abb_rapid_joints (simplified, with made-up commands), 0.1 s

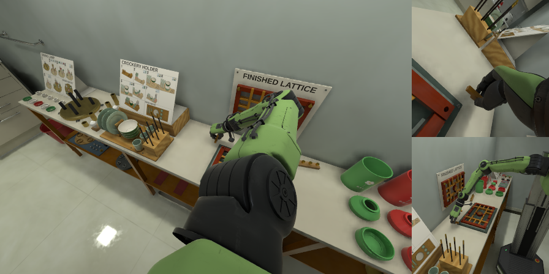R joints -49 77 70 9 64, 281 -660 51, 0 -29 -96, 100 6 -1, 7, tips 15 37 125, 24 59 125, 7 60 125, -10 37 62. Torso joints 765. Base. Head -65 48. Camera 83 -72 738, 28 -61 -74, -91 -42 0
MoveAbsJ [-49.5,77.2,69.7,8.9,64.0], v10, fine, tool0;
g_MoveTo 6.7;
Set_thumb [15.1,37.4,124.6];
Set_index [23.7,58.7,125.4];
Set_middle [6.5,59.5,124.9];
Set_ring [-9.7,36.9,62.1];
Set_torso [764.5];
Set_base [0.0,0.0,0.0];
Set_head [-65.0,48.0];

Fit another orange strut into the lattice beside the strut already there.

MoveAbsJ [-49.5,77.3,82.1,-4.2,64.9], v600, fine, tool0;
g_MoveTo 0.0;
Set_thumb [17.3,57.7,116.8];
Set_index [21.7,48.0,121.5];
Set_middle [5.6,49.9,120.3];
Set_ring [-9.8,36.9,62.2];
Set_base [0.1,0.0,0.0];
Set_head [-64.8,48.0];
